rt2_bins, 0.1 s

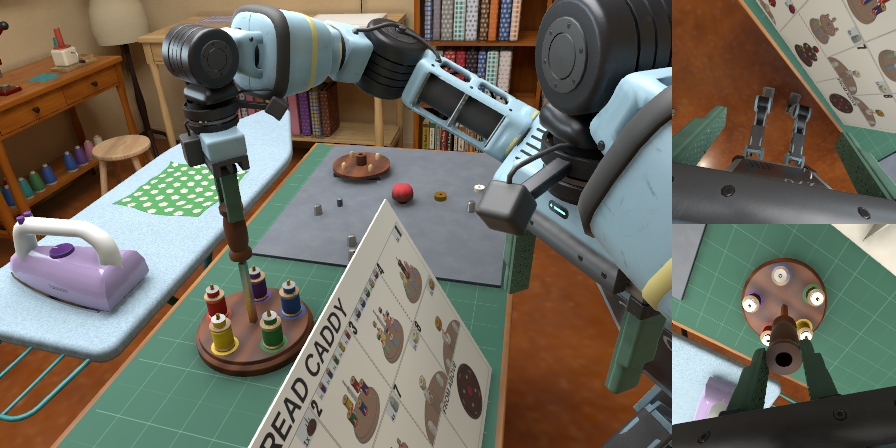R 563 -372 237, 0 0 -100, -10 99 0, 32. L 362 53 299, 0 0 -100, 0 -100 0, 110. Base. Camera 618 301 592, -25 -82 -52, -94 33 -7

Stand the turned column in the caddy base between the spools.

0 128 128 125 128 128 128 195 128 128 128 128 128 128 0 128 128 128
